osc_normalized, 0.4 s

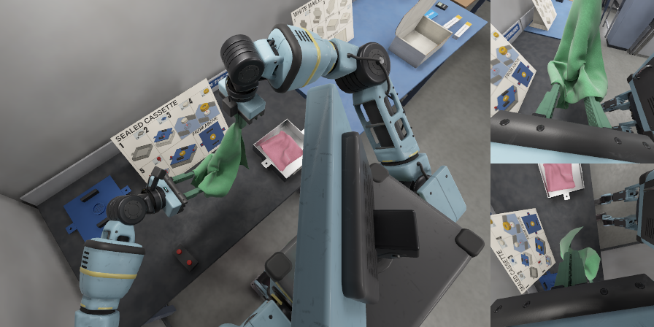R 416 -26 494, 0 1 -100, -100 -1 0, 2. L 414 149 352, 0 -84 -54, -100 1 -1, 44. Base. Camera 114 231 1089, 31 -29 -91, -65 -76 2

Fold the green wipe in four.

[0.000, 0.000, 0.000, 0.000, 0.000, 0.000, 1.00, 0.000, 0.051, -0.325, -0.059, 0.001, -0.010, 0.19, 0.000, 0.000, 0.000]
